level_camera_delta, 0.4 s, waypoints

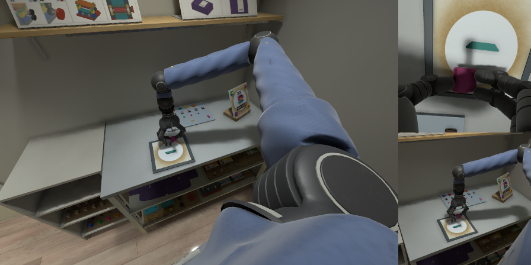R -159 642 617, 1 100 0, -93 1 -37, 31, tips 0 -28 159, 15 25 161, -15 26 160. Camera 1497, 0 69 72, 100 0 0

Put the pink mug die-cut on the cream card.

R477519467499500500497t500502499i500498499m500499499
